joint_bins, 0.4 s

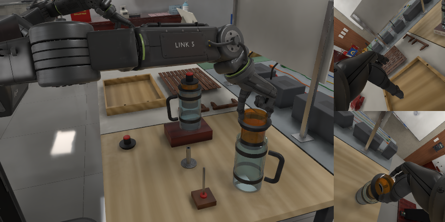R joints 105 38 -115 60 88 -51 36, 707 -311 1020, 0 1 -100, 99 -16 -1, 35, tips 12 6 105, 12 70 105, 5 38 52, -8 36 47, -18 35 43. L joints 136 83 -121 121 79 -71 40, 468 347 1082, 0 0 -100, -100 0 0, 81, tips 13 10 103, 18 -89 104, 3 -90 105, -11 -90 102, -24 -88 86. Torso joints 708. Base. Camera 391 -799 1328, 18 87 -47, 97 -23 -5

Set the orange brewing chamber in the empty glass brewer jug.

123 127 120 128 128 138 132 63 129 128 127 128 128 128 128 128 128 128 128 128 128 128 128 128 128 128 128 128 128 128 255 128 128 128 128 128 128 128 128 128 128 128 128 128 128 128 128 128 128 128
